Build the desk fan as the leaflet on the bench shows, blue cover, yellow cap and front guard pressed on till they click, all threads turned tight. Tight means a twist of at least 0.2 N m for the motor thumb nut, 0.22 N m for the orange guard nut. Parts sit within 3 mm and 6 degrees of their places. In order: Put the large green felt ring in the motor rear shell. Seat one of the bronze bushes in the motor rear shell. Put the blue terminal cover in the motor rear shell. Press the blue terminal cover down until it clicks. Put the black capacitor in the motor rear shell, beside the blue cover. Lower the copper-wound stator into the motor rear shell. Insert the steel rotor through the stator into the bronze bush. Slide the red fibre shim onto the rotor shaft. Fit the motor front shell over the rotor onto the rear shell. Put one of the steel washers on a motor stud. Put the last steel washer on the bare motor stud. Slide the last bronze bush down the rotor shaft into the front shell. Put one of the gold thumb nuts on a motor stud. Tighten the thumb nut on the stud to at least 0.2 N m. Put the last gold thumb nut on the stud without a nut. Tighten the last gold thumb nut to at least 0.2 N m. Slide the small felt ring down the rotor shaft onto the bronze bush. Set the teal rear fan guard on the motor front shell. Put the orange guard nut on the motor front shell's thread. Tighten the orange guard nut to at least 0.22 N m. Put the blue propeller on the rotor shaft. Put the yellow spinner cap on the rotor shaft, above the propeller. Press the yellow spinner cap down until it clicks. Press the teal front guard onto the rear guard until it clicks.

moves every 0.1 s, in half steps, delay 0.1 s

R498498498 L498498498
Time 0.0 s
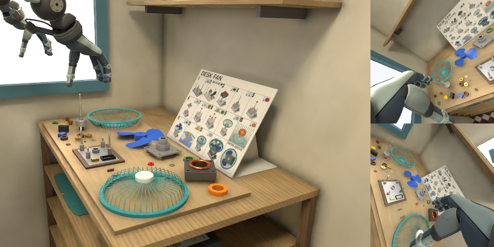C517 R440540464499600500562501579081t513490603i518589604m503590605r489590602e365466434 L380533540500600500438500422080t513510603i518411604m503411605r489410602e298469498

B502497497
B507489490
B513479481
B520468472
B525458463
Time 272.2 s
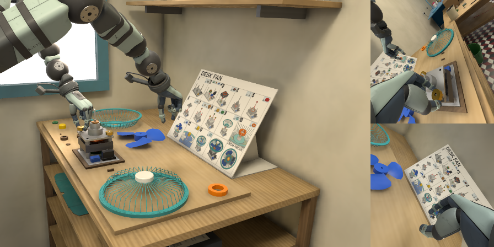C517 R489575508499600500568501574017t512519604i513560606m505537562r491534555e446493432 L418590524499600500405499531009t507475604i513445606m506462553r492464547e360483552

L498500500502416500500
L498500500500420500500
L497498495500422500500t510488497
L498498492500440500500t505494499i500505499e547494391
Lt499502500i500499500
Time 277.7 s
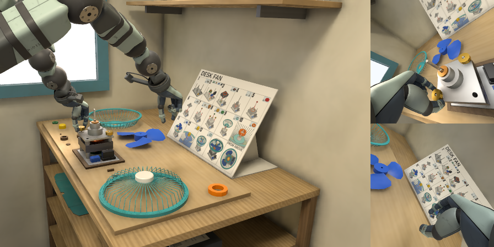C517 R489575507499600500568501574017t512519604i513560606m505537562r491534555e446493432 L417590524499600499475499403014t513480604i513443606m505463559r492466552e385482515

L496498501500388500500i500499500m500500501r500500501
L496498501500396500500t499499500i500501500m500501503r500500503
L496498499500432500500t499500500i500504500r500500503
L496500501500480500500m500500502
L496498501500542500500i500501500
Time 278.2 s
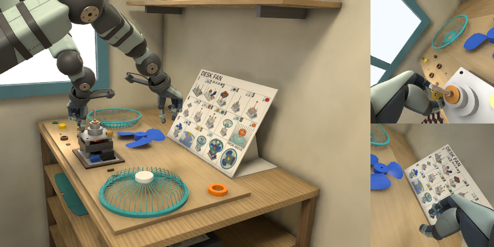C517 R490575507499600500568501574017t512519604i513560606m505537562r491534555e446493432 L418590524500600499553499415012t513479604i513443605m505464562r492466555e392491513

L496500499500590500500t500496499i500503499e480472494
L496500499500610500500t501491498i501508498m500500498r500500498
L498500498500612500500t501487497i502511497m500500497
L500500500500612500500t501490498i502511497r500500497
L500500500500608500500t500490498i502512497m500500497
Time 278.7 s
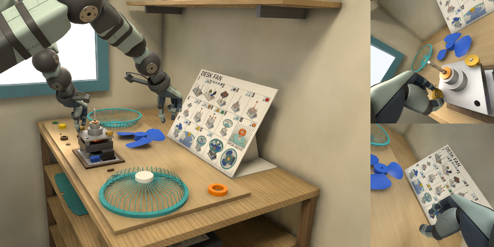C517 R489575507499600500568501574017t512519604i513560606m505537562r491534555e446493432 L417590524499600500473499404009t513476604i513445605m505463560r492466553e387484513

L500498500498600498500r500500498e462488585
L500498500498592498500m500500497r500500498
L498500500500572498500r500500498
L498500500502538498500
Lm500500498r500500498
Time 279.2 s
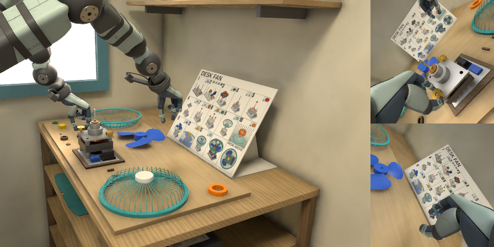C517 R489575508499600500568501574017t512519604i513560606m505537562r491534555e446493432 L417590524500600499413499451009t513476604i513445605m505463556r492466550e376481533

hold
hold
Lt499490497m500499498r500499499
Lt499492498i501509497
L500498498t500497499i500503499m500501500
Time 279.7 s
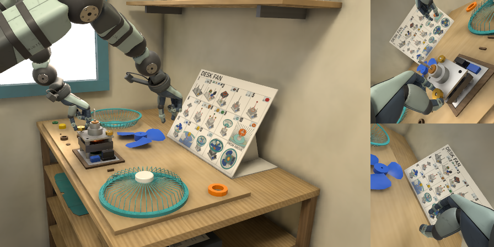C517 R489575507499600500568501574017t512519604i513560606m505537562r491534555e446493432 L417590524500600500412500453010t513476604i513445605m505463553r492466548e375481535

L500498498500498500500t500501500i500499500m500501501r500501501
L498498498500472500500
L498500498500440500500i500499500
L499500496500420502500t500501500i500499500
L499498496500406500500e542516422
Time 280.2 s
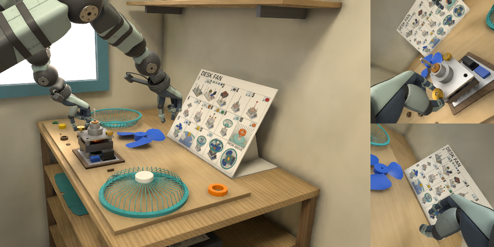C517 R489575508499600500568501574017t512519604i513560606m505537562r491534555e446493432 L417590524499600499429499430012t513478604i513443605m505463554r492466549e380480526

L498498498502394500500
L496500501502388500500
L498500500500386500500m500500501
L498498498500388500500m500500503r500500502
L496498499500398500500t500498500m500500508r500500507
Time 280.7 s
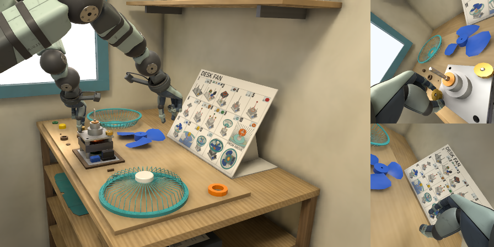C517 R489575507499600500568501574017t512519604i513560606m505537562r491534555e446493432 L418590524500600499519499402013t513479604i513442605m505463555r492466549e389486512

L496500499500438500500t500495500r500500506
L494500501500486500500
L494498501500548500500t500496500
L496498501500592500500t500497499i500504499e477470496
L496500501500610500500t500493498i501509498m500500498r500500498
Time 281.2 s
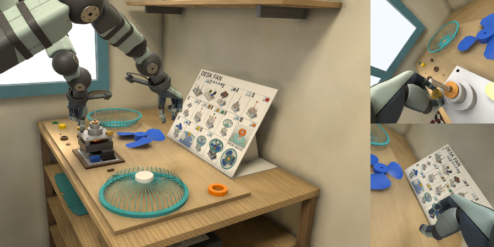C517 R490575507499600500568501574017t512519604i513560606m505537562r491534555e446493432 L418590524500600499532499405011t514476605i513442605m505463562r492466555e392489512

L496500501500614500500t500488497i502512497m500500497
L496498503500614500500r500500497
L496498503500610500500t499488496i501511497m500500497
L498500500500600500500r500500498
L498500500498590498500m500500497r500500498e453500613
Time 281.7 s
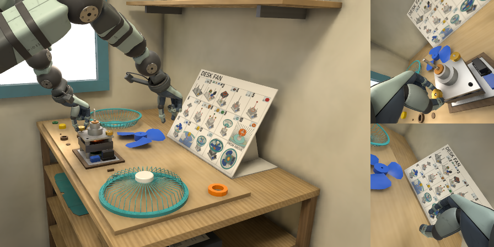C517 R489575507499600500568501574017t512519604i513560606m505537562r491534555e446493432 L417590524499600500437499423009t514475604i513444605m506463558r492466552e383481517

L498498502500568498500t500494499i501506499m500500499r500500499
L498498502500536498500t501500500i501500500m500500502r500500501
L498498500500494500500t500501500i501499500m500500502
L498500498500452502500i500499500
L499500496500426502500t499500500i500499500
